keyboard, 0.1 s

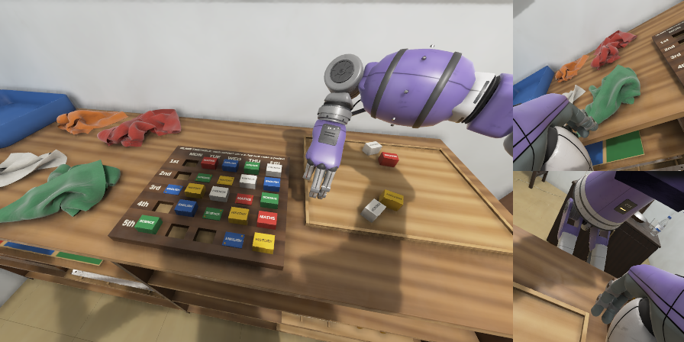R 147 322 290, -1 100 0, -39 0 -92, 50, tips 15 14 124, 24 79 126, 7 79 125, -10 40 66. L -499 213 16, 0 100 0, 18 0 -98, 96, tips 15 12 123, 21 -106 124, 4 -106 125, -13 -107 122. Base. Head -10 44. Camera 1206, 0 70 71, 100 0 0

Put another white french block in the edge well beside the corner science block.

R> d19 s5 q9
